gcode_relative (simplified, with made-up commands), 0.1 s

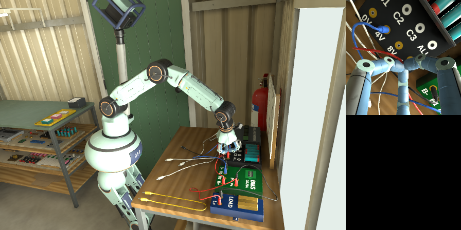R 600 -11 73, 0 28 -96, 34 -90 -26, 0, tips 0 -6 134, 11 3 133, -6 3 135. Base. Camera 714 -1020 711, -33 86 -39, 94 32 -9

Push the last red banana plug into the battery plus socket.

G91 G1 X0.3 Y-0.5 Z-0.1 A-2.4 B-0.3 C1.0 S0.0
M100 (thumb) 0.0 1.0 -1.0
M100 (index) -1.0 0.0 -1.1
M100 (middle) 1.0 -0.1 -2.1
